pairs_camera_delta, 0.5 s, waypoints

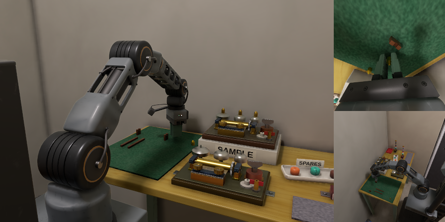R 37 89 1098, 0 97 25, -32 -24 92, 13. Base. Camera 1261, -1 -97 -25

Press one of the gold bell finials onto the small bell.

position x=+28 y=-65 z=-62 grip=-4
